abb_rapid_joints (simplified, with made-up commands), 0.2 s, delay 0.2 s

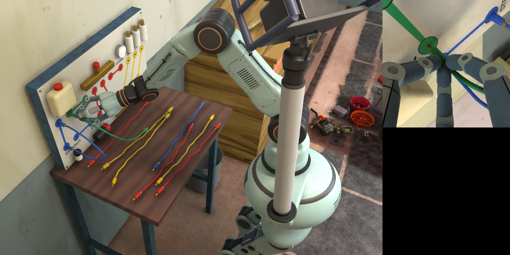R joints -9 31 107 -46 -42 -87, 647 223 1062, 73 60 -34, -69 63 -37, 6, tips 0 -16 147, 11 2 146, -6 0 146. Torso joints 289. Base. Camera -132 911 1948, 32 -64 -70, -89 -45 1
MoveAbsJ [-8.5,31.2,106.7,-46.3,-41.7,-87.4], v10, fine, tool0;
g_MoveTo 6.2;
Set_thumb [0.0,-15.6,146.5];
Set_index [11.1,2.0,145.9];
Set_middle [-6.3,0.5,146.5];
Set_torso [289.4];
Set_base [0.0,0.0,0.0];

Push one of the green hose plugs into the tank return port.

MoveAbsJ [-8.4,31.8,105.5,-46.9,-41.2,-86.7], v30, fine, tool0;
g_MoveTo 0.0;
Set_thumb [0.0,-15.5,146.5];
Set_index [4.8,2.7,143.2];
Set_middle [2.3,-3.4,141.3];
